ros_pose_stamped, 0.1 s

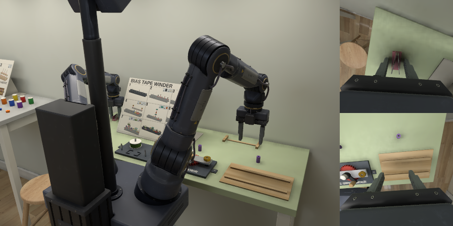R 356 -383 153, 0 0 -100, 0 -100 0, 65. L 570 456 18, 0 0 -100, 23 -97 0, 40. Base. Camera -662 -608 663, 81 46 -37, 48 -87 -2
right_pose: {position: {x: 0.3560, y: -0.3827, z: 0.1534}, orientation: {x: 1.000, y: 0.002, z: -0.002, w: 0.001}}
right_gripper: {position: 0.0652}
left_pose: {position: {x: 0.5697, y: 0.4564, z: 0.0175}, orientation: {x: 0.993, y: 0.118, z: -0.001, w: 0.001}}
left_gripper: {position: 0.0402}
base: {forward: 0.0000, left: 0.0000, turn_left: 0.000}

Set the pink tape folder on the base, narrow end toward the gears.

right_pose: {position: {x: 0.3561, y: -0.3827, z: 0.1534}, orientation: {x: 1.000, y: 0.002, z: -0.002, w: 0.001}}
left_pose: {position: {x: 0.5697, y: 0.4568, z: 0.0140}, orientation: {x: 0.993, y: 0.118, z: 0.000, w: 0.001}}
base: {forward: 0.0000, left: 0.0001, turn_left: 0.000}
